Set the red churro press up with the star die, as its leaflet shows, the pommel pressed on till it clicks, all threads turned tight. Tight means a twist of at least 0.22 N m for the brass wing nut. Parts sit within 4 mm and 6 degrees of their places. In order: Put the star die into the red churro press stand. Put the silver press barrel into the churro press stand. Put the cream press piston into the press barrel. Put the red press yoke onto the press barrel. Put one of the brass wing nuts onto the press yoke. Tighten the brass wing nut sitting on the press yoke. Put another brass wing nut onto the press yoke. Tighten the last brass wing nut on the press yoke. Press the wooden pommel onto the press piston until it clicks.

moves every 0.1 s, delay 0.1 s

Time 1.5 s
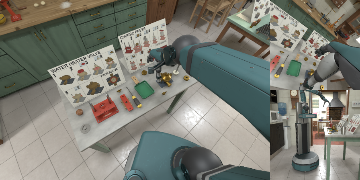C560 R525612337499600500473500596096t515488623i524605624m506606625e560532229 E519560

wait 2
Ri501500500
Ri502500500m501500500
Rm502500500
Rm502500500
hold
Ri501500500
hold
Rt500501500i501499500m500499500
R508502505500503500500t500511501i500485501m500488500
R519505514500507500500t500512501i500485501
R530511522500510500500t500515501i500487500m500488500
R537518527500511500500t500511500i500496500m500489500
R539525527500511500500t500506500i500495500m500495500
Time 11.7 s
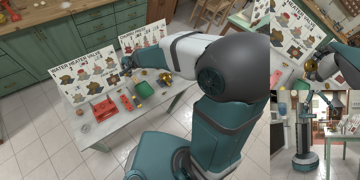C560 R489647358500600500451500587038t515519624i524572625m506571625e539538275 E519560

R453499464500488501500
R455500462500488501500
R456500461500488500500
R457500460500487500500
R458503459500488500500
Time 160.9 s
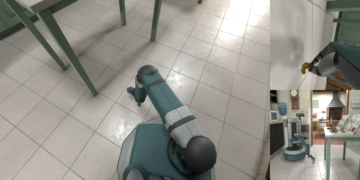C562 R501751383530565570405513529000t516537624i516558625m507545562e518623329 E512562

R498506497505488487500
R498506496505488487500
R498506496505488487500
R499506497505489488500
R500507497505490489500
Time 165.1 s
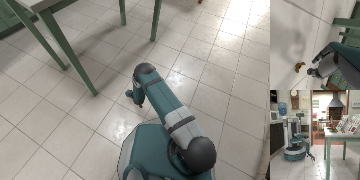C562 R500747376530566569405522520010t515529624i515564625m506543574e515616328 E512562

R503496505492514511500
R503497505492513510500
R502497505492513510500
R503496505493514511500
R503497505493514511500
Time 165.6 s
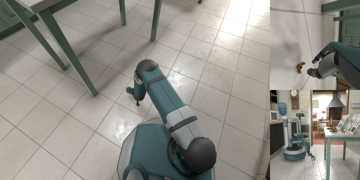C562 R501746378531580551410508542010t515529624i515564625m506543574e518612330 E512562

R503497505493514510500
R502497504493514510500
R503498504493514510500
R503500504493514510500
R503500504493514510500
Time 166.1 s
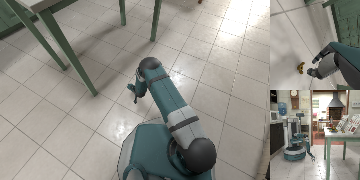C562 R502746380525591532423499563010t515529624i515564625m506543574e521610331 E512562

R503500503493514510500
R503500503494515510500
R503500504494515510500
R504500504494515510500
R504500503494515510500
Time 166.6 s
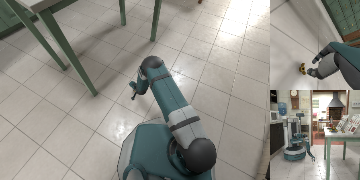C562 R503746381514598515443495582010t515529624i515564625m506543574e523610332 E512562

R503500503494515510500
R503500503494514509500
R504500503495514509500
R504500503495513508500
R503500502496511507500
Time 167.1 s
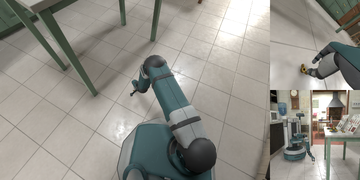C562 R505746382499600503467497594010t515529624i515564625m506543574e526609332 E512562

R502500502496510506500
R502500501497508505500
R502500501498506503500
hold
hold
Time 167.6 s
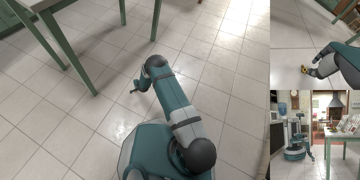C562 R505746382492600498480500598010t515529624i515564625m506543574e527609333 E512562

R500500500500500500500
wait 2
Rt500496501i500506501m500500504
Rt500483503i501518503m499504521
Rt500470501i504533501m498525542
Rt500465498i505533498m497549545
Rt500473496i505523496m499558529
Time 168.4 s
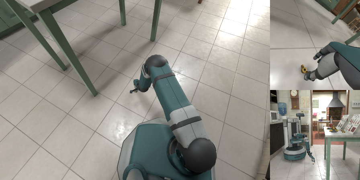C562 R505746382492600498480500598062t515503626i518595627m504564615e527610333 E512562

Rm500535511
Rm501520500
Rm500508499
Rt500505501i500494501m500495499
Rt500512502i500488501m500488500
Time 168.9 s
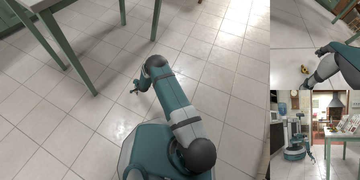C562 R505746382492600498480500598096t515489623i521603625m504603625e527610333 E512562

Rt500515501m500488500
Rt500513500i500494499m500488500
Rt500510500i500493499m500488500
Rt500512500i500490500m500488500
Rt500513500i500490500m500488500
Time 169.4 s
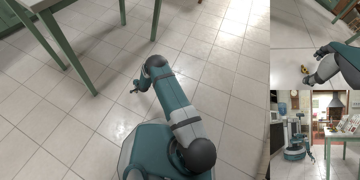C562 R505746382492600498480500598062t515508625i521587626m504583625e527610333 E512562

Ri500489500m500495500
Rt500502500i500491500m500495500
Rt500502500i500495500
Rt500499500m500499500
Rt500506499i500497499m500498499
R500501500t500501500m500499500
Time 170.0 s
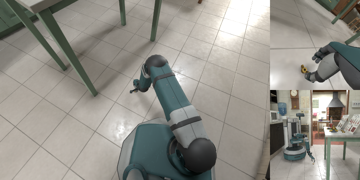C562 R505746382492600498480500598043t515517624i521575626m504575625e527610333 E512562

R499506500500499500500t500505499i500495499m500498500
R499512499500499499500t500500501i500501500m500500501
R499516499500498499500t500500501
R498516500t500499500m500501500
R498515499
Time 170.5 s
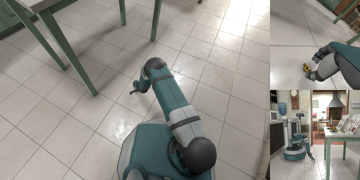C562 R505753382493600498478500597040t515519625i521574625m504574626e526616333 E512562

R499515499
R499514500
R499513500500499500500
R499507500
hold
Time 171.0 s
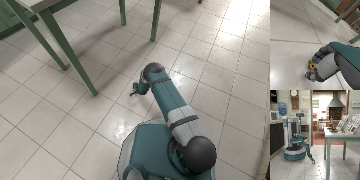C562 R504759382493600498477500597040t515519624i521574625m504574625e526622332 E512562

hold
Rt500505500i500496500m500495500
hold
Rm500495500
Rt500504500i500496500m500495500
Rt500503500m500495500
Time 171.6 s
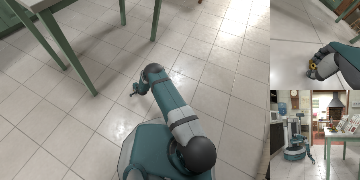C562 R504759382493600498477500597030t515524624i521570625m504568625e526622332 E512562

Rt500503500i500496500m500495500
Rt500503500i500496500m500495500
Rt500504500i500496500m500495500
Rt500504500i500496500m500495500
Rt500504500i500496500m500495500
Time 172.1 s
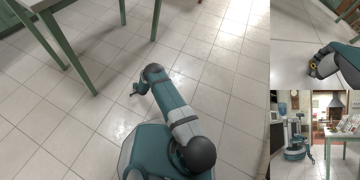C562 R504759382493600498477500597018t515529624i521564625m504561625e526622332 E512562

R501500500500500500500t500504500i500496500m500495500
Rt500504500i500496500m500495500
R500500500t500499500i500496500m500500499
Rt500503499i500499500m500498499
Rt500508497i500497498m500497498
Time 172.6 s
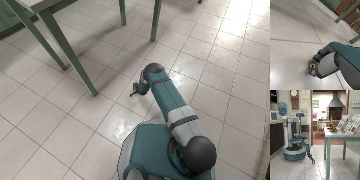C562 R504759382493600498477500597014t515530625i521560626m504558625e526622332 E512562

Rt501513497i500495498m500496499
Rt500510498i500496499
Rt500508498i500496499
hold
Ri500495498
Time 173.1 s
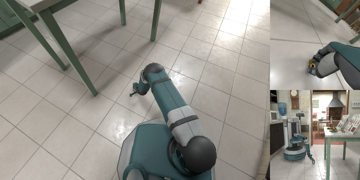C562 R504759382493600498477500597011t516533624i521560625m504557626e526622332 E512562

hold
hold
R500495500
R500490500
R500487500
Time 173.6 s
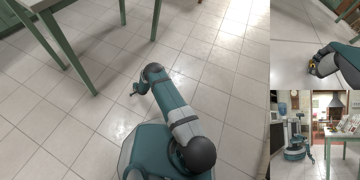C562 R504757382493600498477500597011t516533624i521559625m504557626e526620333 E512562

R500488500
R500488501
R500490499
R500493500
hold
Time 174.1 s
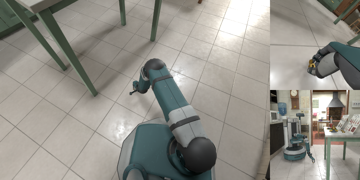C562 R504752382493600498477500597011t516533624i521559625m504557626e526615333 E512562

hold
R500485499
R500468498
R500455498
R501450497t500510497i499495498m500495497
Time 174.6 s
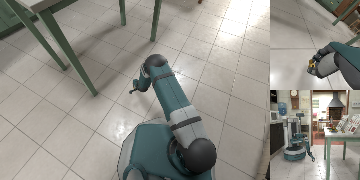C562 R504740381493600499477500597011t516533624i521559625m504557626e526603332 E512562

R501446497t500511496i499494498
R501445497t500512496
R501445497
R501445497t500511497m501495498
R501445497
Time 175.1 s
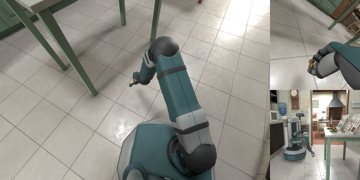C562 R505712379493600499477499597010t516534624i521560625m504557625e529577324 E512562

R501445497
R501446497
R501446498
R501445498
R501445497
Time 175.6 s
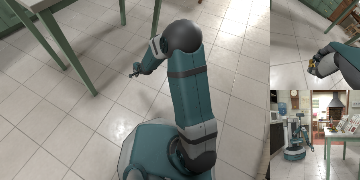C562 R506683378493600499477500597010t516533624i521560625m504557625e534555309 E512562

R501445497
R501446497
R500448497
R500453498
R501460498
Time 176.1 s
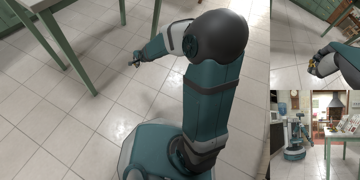C562 R506655376493600499477500597010t516533624i521560625m504557625e540541291 E512562

R501467498
R500474499
R500480500
R500489500
hold
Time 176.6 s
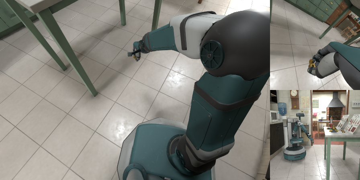C562 R507642376493600498477500597010t516533624i521560625m504557625e543537283 E512562

hold
hold
R500498500
R500495500e500495500
R500491500e500491500
R500489500e500487501
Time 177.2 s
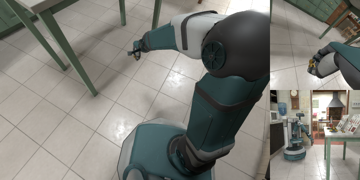C562 R506642376493600498477500597010t516533624i521560625m504557625e543537283 E512562

R500486500e500485500
R500482500e500482500
R500479500e500479499
R500476500e501478499
R501474500e501477497
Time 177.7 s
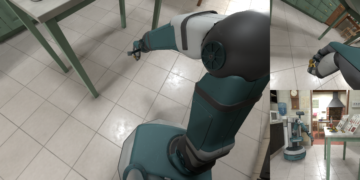C562 R506642376493600498477500597010t516533624i521560625m504557625e543537283 E512562

R501475500e501478498
R500477500t499511497i500493498e500479499
R500480500e500479500
R500480500e500479500
R500480500e500479500
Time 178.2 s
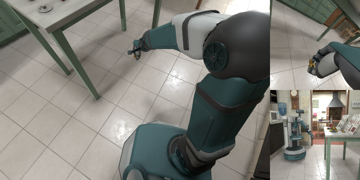C562 R507641376493600498477500597010t515533624i522559625m504557625e543536282 E512562

R500478500e500479499
R500479500e500479500
R500479500e500479500
R500480500e500479500
R500480500e500479500
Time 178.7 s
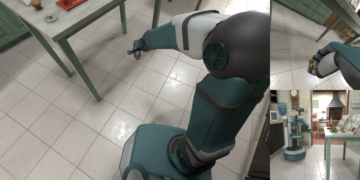C562 R507641376493600498477500597010t515533624i522559625m504557625e543536282 E512562

R500479500e500479500
R500478500e500479499
R500479500e500479499
R500480500e500479500
R500480500e500479500
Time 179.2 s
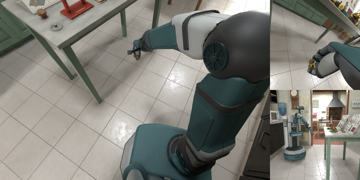C562 R506641376493600498477500597010t515533624i522559625m504557625e543536282 E512562

R500480500e500479500
R500480500e500479500
R501478500e500478499
R501478500e500478499
R500479500e500479500
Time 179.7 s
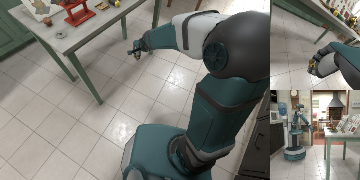C562 R507641376493600498477500597010t515533624i522559625m504557625e543536282 E512562

R500480500e500479500
R500478500e500479499
R500479500e500479499
R500480500e500479500
R500480500e500479500
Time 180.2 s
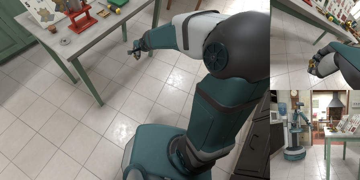C562 R507641376493600498477500597010t515533624i522559625m504557625e543536282 E512562

R500478500e500479499
R500478500e500479499
R500479500e500479500
R500480500e500479500
R500479500e500479500
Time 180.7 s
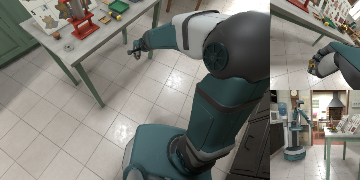C562 R506641376493600498477500597010t515533624i522559625m504557625e543536282 E512562

R500479500e500479499
R500479500e500479499
R501481499e500479500
R501479500e500478500
R500478500t501512496e500478500
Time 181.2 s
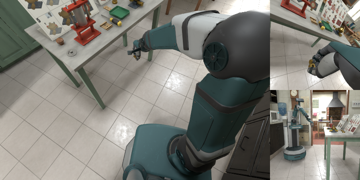C562 R507641376493600498477500597010t515533624i522559625m504557625e543536282 E512562

R500479500e500479500
R500483500e499480502
R500486500e499482503
R500489500t500509497i499494498m500496498e499487502
R500493500t500507498i499496499m500496499e500492500
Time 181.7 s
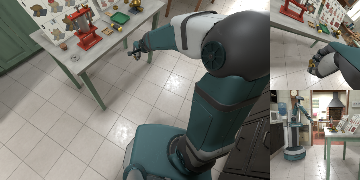C562 R506643376493600498477500597010t516533624i521559625m504557625e543537283 E512562

R500496500
hold
hold
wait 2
R500496500e500496500
R500490500e500490500
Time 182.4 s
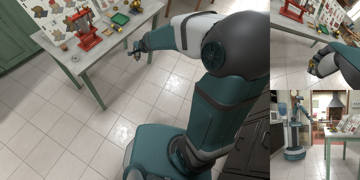C562 R506642376493600498477500597011t516533624i521560625m504557626e543536283 E512562

R501485500e500484500
R501480500e500480500
R500476500e501478498
R500473500e501478496
R500475500e501479497
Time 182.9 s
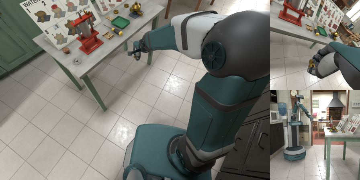C562 R507642376493600498477500597011t516533624i521560625m504557626e543535282 E512562

R500478500e500479499
R500480500e500479500
R500481500e500479501
R500480499e500479500
R500478500e500479499
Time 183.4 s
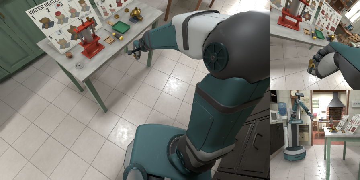C562 R506641376493600498477500597011t516533624i521560625m504557626e543535282 E512562

R500479500e500479499
R501479500t499507498e500479500
R501479500e500478500
R500478500e500478500
R500479500e500479500
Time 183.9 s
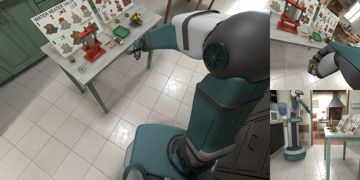C562 R507641376493600498477500597011t516533624i521560625m504557626e543535282 E512562

R500479500e500479500
R500479500e500479500
R500479500e500479500
R500479500e500479500
R500480500e500479501
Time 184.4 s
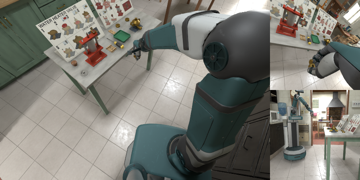C562 R506641376493600498477500597011t516533624i521560625m504557626e543535282 E512562

R500484500e499480503
R500490500e499485503
R500495500
hold
hold
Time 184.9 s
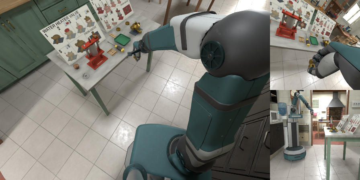C562 R506643376493600498477500597011t516533624i521560625m504557626e543537283 E512562

hold
hold
hold
B506500506
B517500519
B531501534
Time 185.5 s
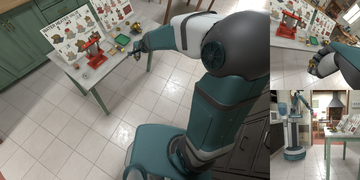C562 R506642376493600499477500597011t516533624i521560625m504557626e543537285 E512562

B544502547
R499501501 B553503557
B559503564
B563504568
B564504569
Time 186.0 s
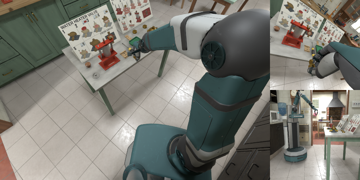C562 R506643376493600498477500597011t516533624i521560625m504557626e542537286 E512562

B561504565
B554503557
B545502548
B534501536
B521501523
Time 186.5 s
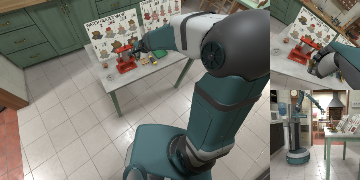C562 R506643375493600498477500597011t516533624i521560625m504557626e542537284 E512562

R501499499
Rt498507498i499495498m501496498
hold
hold
hold
